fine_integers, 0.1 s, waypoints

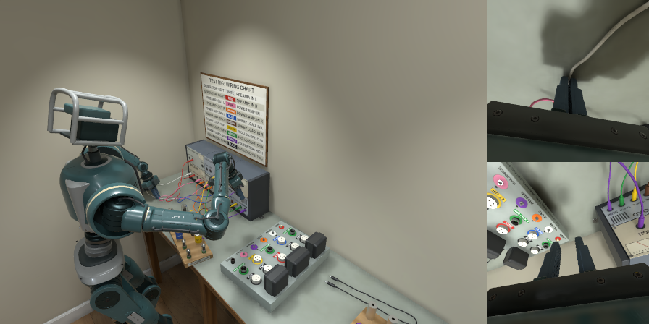R 554 -120 1060, 37 -3 -93, 5 100 -1, 25. L 307 466 815, 24 -25 -94, 74 67 1, 2. Base. Camera 18 -1103 1779, 44 78 -44, 86 -50 -2
55414,-12048,106045,726,27620,-223,2455,30707,46600,81476,11458,25693,-1866,227,0,0,0

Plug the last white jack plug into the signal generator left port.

55414,-12056,106060,725,27616,-227,2456,28690,49190,82424,11274,25821,-1829,0,32,12,-6
